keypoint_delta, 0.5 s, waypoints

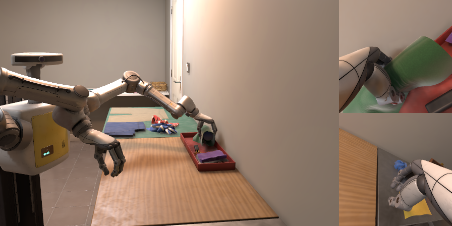R -182 388 931, 16 99 -5, 94 -17 -30, 22, tips 15 32 134, 25 69 135, 7 70 135, -12 70 132. L 227 506 1723, 14 99 -1, -99 14 3, 42, tips 12 -12 133, 25 -70 136, 7 -70 136, -12 -74 132. Base. Camera 571, 0 21 98, 100 -1 0

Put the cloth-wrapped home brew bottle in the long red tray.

R500500500495500501504499498t500500500i500500500r500500500 L500505499515497502485502501t503465494i498522493m499512495r500505498 B500500500
